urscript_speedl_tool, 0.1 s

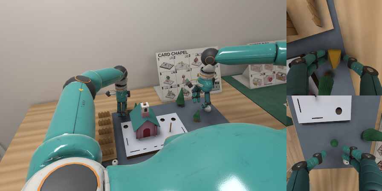R 263 482 606, 0 100 0, -23 0 97, 38, tips 0 -28 145, 12 27 147, -12 27 147. L -121 575 667, -1 100 -1, 9 1 100, 46, tips 0 32 146, 12 -31 147, -12 -31 147. Base. Camera 1429, -1 58 82, 100 3 0

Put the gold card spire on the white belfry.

speedl(in_tool([0.000, 0.000, 0.000, 0.00, 0.00, 0.00]), a=5) # right
rq_move(178) # right
set_thumb([0.000, 0.000, 0.000]) # right
set_index([0.000, 0.000, 0.000]) # right
set_middle([0.000, 0.000, 0.000]) # right
speedl(in_tool([0.000, 0.005, 0.020, 0.00, 0.00, 0.00]), a=5) # left
rq_move(162) # left
set_thumb([0.000, 0.000, 0.000]) # left
set_index([0.000, 0.000, 0.000]) # left
set_middle([0.000, 0.000, 0.000]) # left
set_base([0.000, 0.000, 0.00])
